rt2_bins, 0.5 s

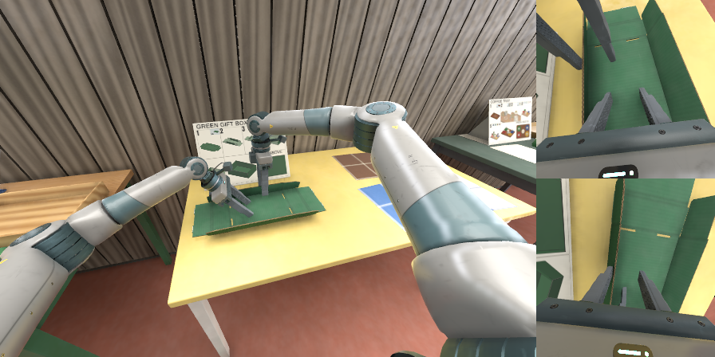R 692 -178 68, -8 0 -100, -100 4 8, 56. L 649 -103 19, -5 -61 -79, -100 8 0, 60. Base. Head -17 35. Camera 137 -26 520, 78 -25 -58, -30 -95 0

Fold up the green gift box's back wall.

0 122 129 123 127 117 128 151 128 128 128 128 128 128 135 128 128 128 128 128
